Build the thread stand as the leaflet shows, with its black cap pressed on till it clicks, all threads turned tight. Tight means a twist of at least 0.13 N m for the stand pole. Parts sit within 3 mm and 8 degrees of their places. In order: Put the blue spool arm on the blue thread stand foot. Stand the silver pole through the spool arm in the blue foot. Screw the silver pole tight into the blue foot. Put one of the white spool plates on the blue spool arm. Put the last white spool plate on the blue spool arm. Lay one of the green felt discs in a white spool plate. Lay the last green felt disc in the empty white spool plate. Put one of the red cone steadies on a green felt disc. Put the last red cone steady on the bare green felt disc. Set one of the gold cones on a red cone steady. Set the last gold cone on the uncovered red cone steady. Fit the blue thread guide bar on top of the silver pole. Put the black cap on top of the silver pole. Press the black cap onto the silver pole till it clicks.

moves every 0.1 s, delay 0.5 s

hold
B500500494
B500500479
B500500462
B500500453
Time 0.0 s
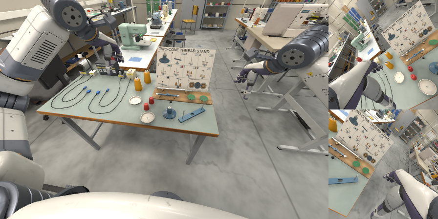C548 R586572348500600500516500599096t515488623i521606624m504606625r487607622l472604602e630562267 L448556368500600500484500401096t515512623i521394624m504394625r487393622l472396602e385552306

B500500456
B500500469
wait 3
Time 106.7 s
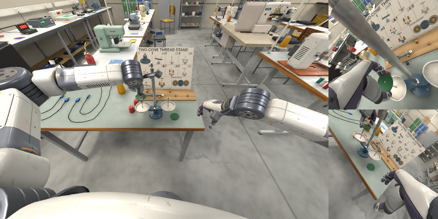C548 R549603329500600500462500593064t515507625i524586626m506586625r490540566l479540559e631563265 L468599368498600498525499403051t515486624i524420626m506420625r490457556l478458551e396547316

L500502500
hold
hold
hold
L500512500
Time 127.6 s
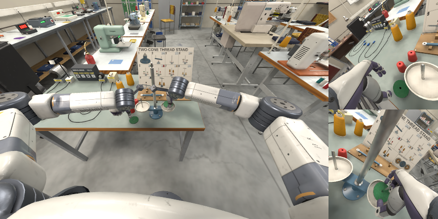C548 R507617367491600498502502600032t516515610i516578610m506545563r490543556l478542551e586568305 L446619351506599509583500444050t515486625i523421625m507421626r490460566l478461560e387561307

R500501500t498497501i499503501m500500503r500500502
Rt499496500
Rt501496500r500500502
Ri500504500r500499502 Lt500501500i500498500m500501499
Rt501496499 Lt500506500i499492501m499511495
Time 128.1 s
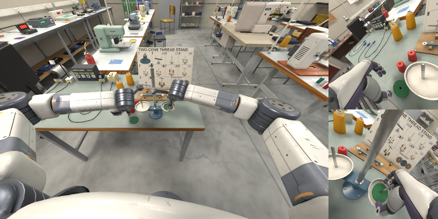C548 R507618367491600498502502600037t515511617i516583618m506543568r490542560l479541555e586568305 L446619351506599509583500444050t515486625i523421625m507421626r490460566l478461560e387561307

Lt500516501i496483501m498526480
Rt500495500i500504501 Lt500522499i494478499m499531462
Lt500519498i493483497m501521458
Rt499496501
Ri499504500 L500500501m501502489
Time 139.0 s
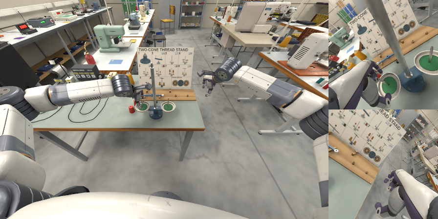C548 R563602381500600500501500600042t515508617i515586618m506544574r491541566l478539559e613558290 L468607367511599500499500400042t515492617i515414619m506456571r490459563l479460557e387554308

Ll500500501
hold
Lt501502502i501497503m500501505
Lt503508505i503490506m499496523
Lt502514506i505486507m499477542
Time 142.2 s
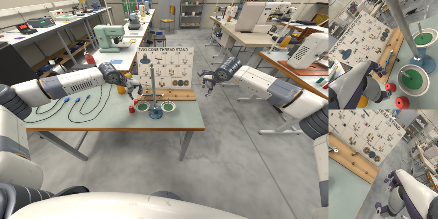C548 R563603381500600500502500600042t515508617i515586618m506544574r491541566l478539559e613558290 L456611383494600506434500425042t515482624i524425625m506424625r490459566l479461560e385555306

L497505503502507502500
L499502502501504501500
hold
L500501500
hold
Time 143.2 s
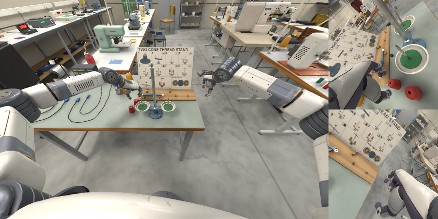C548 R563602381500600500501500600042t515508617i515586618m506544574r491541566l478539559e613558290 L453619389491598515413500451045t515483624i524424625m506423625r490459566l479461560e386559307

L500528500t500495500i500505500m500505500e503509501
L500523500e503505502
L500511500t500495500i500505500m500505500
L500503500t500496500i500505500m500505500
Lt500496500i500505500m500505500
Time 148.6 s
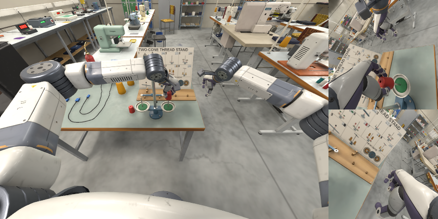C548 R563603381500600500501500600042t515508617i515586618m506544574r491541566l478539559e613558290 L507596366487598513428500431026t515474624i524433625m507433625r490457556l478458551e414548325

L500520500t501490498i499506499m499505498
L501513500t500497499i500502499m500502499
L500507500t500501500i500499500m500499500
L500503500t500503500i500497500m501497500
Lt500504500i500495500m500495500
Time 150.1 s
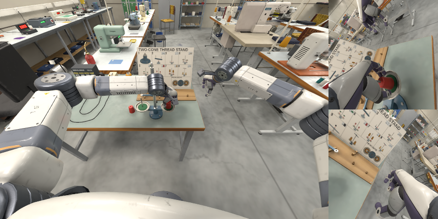C548 R563602381500600500501500600042t515508617i515586618m506544574r491541566l478539559e613558290 L508612366487598513428500431045t515483624i524423625m507423625r490459563l478460556e415556325

L482476463498491498500l500500501
L474487460498491498500
L465497464497492498500
L458502472497493498500e461500476
L451506483497494498500e454501468
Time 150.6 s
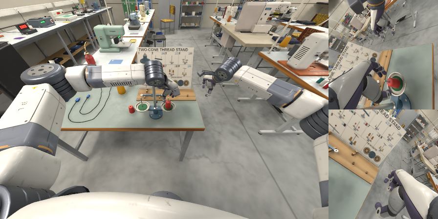C548 R563603381500600500502500600042t515508617i515586618m506544574r491541566l478539559e613558290 L505596360488599512432501427045t515483624i524423625m507423625r490459566l479461559e412547324

L448507493498495498500
L448509503498495498500
L449508511498495498500
L452510519498495498500
L455512525499496498500
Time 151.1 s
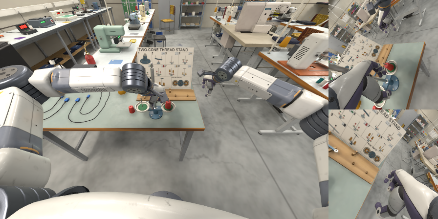C548 R563603381500600500501500600042t515508617i515586618m506544574r491541566l478539559e613558290 L489594345491599507442500419045t515483624i524423625m507423625r490460566l478461560e398547317

L460517530499498497500
L465521533499499497500
L471528535498500498500e497505496
L478532534499501498500e503506504
L487531529500501498500e506505509
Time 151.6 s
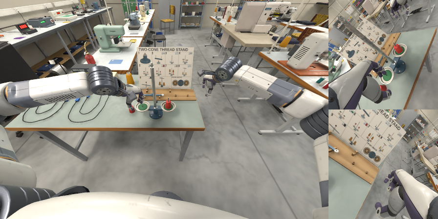C548 R563602381500600500501500600042t515508617i515586618m506544574r491541566l478539559e613558290 L461598351495600503450500413045t515483624i524423625m507423625r490460566l478461560e375550294

L494527522500501499500e507508510
L499518515e506505509
L501511508500500500500e504503506
L501505504
hold
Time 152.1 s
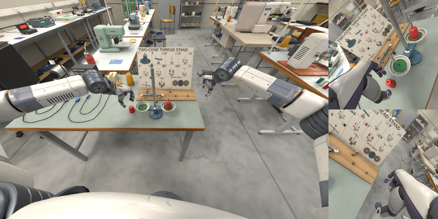C548 R563603381500600500502500600042t515508617i515586618m506544574r491541566l478539559e613558290 L448612367499600500450500414045t515483624i524423625m507423625r490460566l478461560e373554292

L500501500
hold
L500500500
hold
hold
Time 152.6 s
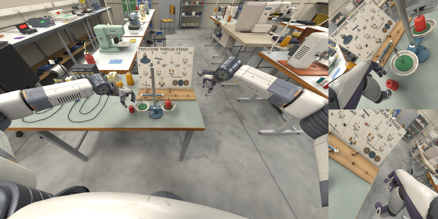C548 R563602381500600500501500600042t515508617i515586618m506544574r491541566l478539559e613558290 L447618373500600500449500414045t515483624i524423625m507423625r490460566l478461560e376555296

hold
L500507501500500499500
L500515501
L500524501
L500528501t500495500i500505500m500505500
L500522500
L500511500t500495500i500505500m500505500
L500503500t500496500i500505500m500505500
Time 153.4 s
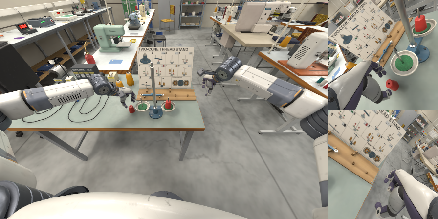C548 R563602381500600500501500600042t515508617i515586618m506544574r491541566l478539559e613558290 L447620373500600500449500414045t515483624i524423625m507423625r490460566l478461560e376556296

Lt500496500i500505500m500505500
Lt500496500i500505500m500505500
Lt500499500i500505500m500505500
Lt500498500i499501500m500501500
Lt500492498i499502499m499502499r500500499l501500499
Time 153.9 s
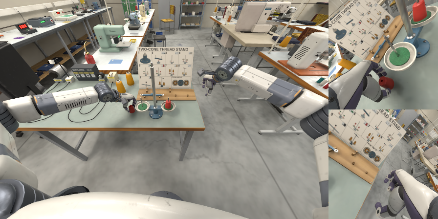C548 R563602381500600500501500600042t515508617i515586618m506544574r491541566l478539559e613558290 L447630373500600500449500414035t515478624i524429625m507428625r490460566l478461560e377559297

Lt501485497i499504499m499504498r500500497l501500497
Lt501485496i499506498m500506497
Lt501485496i499508498m500508497r500500497l501500497
L500495500t501486497r500500497
L501487500l500500498
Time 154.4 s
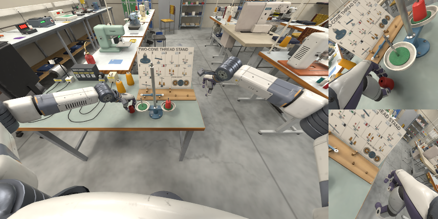C548 R563602381500600500501500600042t515508617i515586618m506544574r491541566l478539559e613558290 L447630373500600500449500414029t515477625i524433626m507433626r490460566l478461560e377559297

L501476499r500500497l500500498
L502468499
L505460499500501500500m500507498r500499497l500499498
L509456498e500486501
L514455496499501500500e502484504
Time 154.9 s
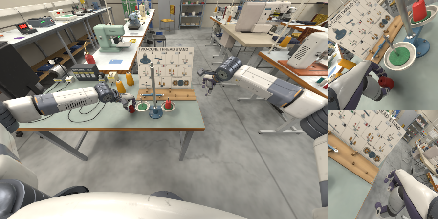C548 R563602381500600500501500600042t515508617i515586618m506544574r491541566l478539559e613558290 L447628373500600500449500414026t515475624i524434625m506433625r490460561l479461555e377559297

L519456494r500499499l500499498e505486508
L524460493e508487510
L528465492500501500500
L529477492500500500500r500499499
L527491492
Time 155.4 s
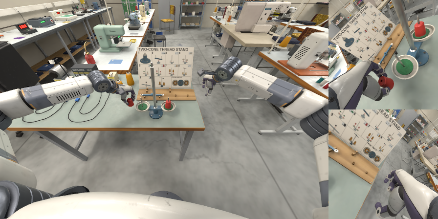C548 R563602381500600500501500600042t515508617i515586618m506544574r491541566l478539559e613558290 L449612373500600501448501414026t515475624i524434625m506433625r490460558l478460553e376554296

L519500495500499500500
L512502497r499499499
L505502499
L502501499
L501501500
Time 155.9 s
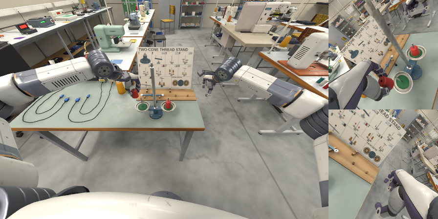C548 R563602381500600500501500600042t515508617i515586618m506544574r491541566l478539559e613558290 L463592368500600500448500415026t515475624i524434625m506433625r490458557l478459551e381548303

hold
hold
hold
hold
hold
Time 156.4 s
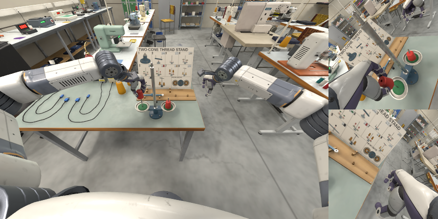C548 R563602381500600500501500600042t515508617i515586618m506544574r491541566l478539559e613558290 L468593367500600500448500414026t515475624i524434625m506433625r490457556l478459551e383548304

L500501500
L500505500
L500509500
L500516500
L500523500
L500529500
L499531500
L500526500500499500500
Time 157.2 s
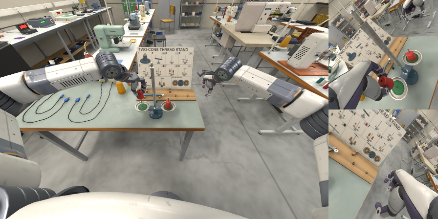C548 R563602381500600500501500600042t515508617i515586618m506544574r491541566l478539559e613558290 L468595367501600500448500414026t515475624i524434625m506433625r490457556l478459551e383549304

L500520500t500489498i499505499m500505499e501504501
L500512500t500496499i500502499m500502499
L500507500t500501500i500499500m500499500
L500504500t500503500i500497500m500497500
Lt500505500i500495500m500495500
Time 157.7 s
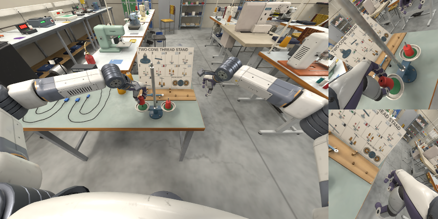C548 R563602381500600500502500600042t515508617i515586618m506544574r491541566l478539559e613558290 L468606367500600500448500414026t515475624i524434625m506433625r490457556l478459551e383553304

Lt500509500i500491500m500491500r500500503l500501504
Lt500506500m500493500r500501504l500501503
Lt500503500r500502507l501502505
L500499500r500501504l500500503
L500493500t500499500r500499503l500500503
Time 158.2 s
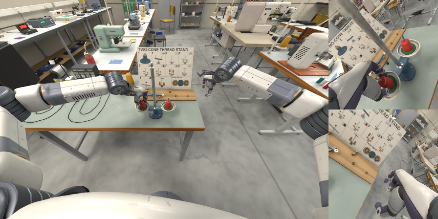C548 R563602381500600500502500600042t515508617i515586618m506544574r491541566l478539559e613558290 L468613367500600500449500414030t515477625i524432625m506431625r490457556l478459551e384555305

L500486500r500500502
L498476502r500500502l501500502
L495471506501499500500
L485478521504496500500r500500501
L476492535507493499500t500506500i500494500m500495500r500501501l500501501
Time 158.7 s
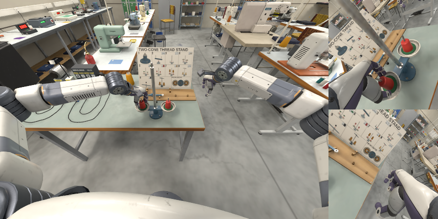C548 R563602381500600500501500600042t515508617i515586618m506544574r491541566l478539559e613558290 L468613367500600500449500414046t515484625i524423625m506423625r490459562l478460556e384555305

L473500544508492499500t500508500i500492500m500493500e500501500
L475502546508492500500m500494500r500501501e505502505
L480501548508491500500e509501510
L483501548508491500500l501500500
L483500549509491501500
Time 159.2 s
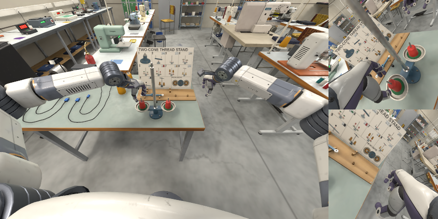C548 R563602381500600500501500600042t515508617i515586618m506544574r491541566l478539559e613558290 L464602374500600504452504412045t515483625i524423625m506422626r490459565l478460558e382552304

L482501549509491501500
L480503548509491501500
L480502547509491501500
L480502548509490501500
L480501548509489502500e526504517
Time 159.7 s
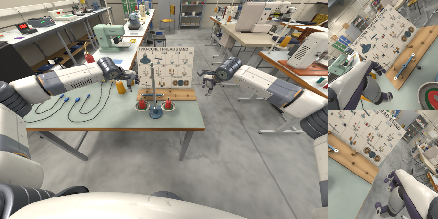C548 R563602381500600500501500600042t515508617i515586618m506544574r491541566l478539559e613558290 L453601399500598518466517407060t515491625i524415625m506416625r490460566l478461559e387553309

L479500547509489502500
L480499546509489502500
L482500539508490502500
L485499532506491502500
L490499521504494502500
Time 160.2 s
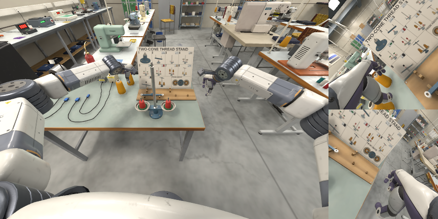C548 R563602381500600500502500600042t515508617i515586618m506544574r491541566l478539559e613558290 L442602425494595532482530406061t515491625i524415625m506416625r490460566l479461559e399556317

L494499512503496501500
L497500505502498501500
L499500502
hold
L500500501
